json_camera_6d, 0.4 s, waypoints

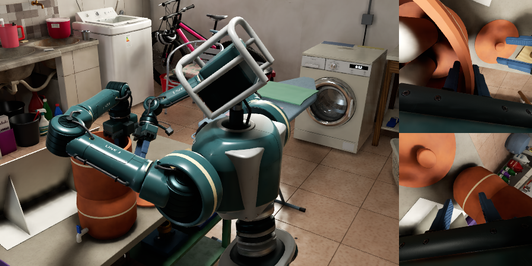R -217 93 1489, -20 93 -32, 48 -19 -85, 50. L -249 62 1362, 1 90 43, 58 -35 73, 22. Base. Camera 865, 0 -91 -41
{"right": {"position": [-0.217, 0.093, 1.489], "rotation": [0.850, 0.330, 0.410, 0.485, -0.188, -0.854], "gripper": 0.050}, "left": {"position": [-0.249, 0.062, 1.362], "rotation": [-0.814, -0.245, 0.527, 0.581, -0.353, 0.733], "gripper": 0.022}, "base": [0.000, 0.000, 0.000]}

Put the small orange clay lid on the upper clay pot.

{"right": {"position": [-0.201, 0.119, 1.512], "rotation": [0.724, 0.009, 0.689, 0.683, 0.131, -0.719], "gripper": 0.058}, "left": {"position": [-0.249, 0.022, 1.344], "rotation": [-0.814, -0.243, 0.528, 0.581, -0.329, 0.745], "gripper": 0.032}, "base": [0.000, 0.000, 0.000]}
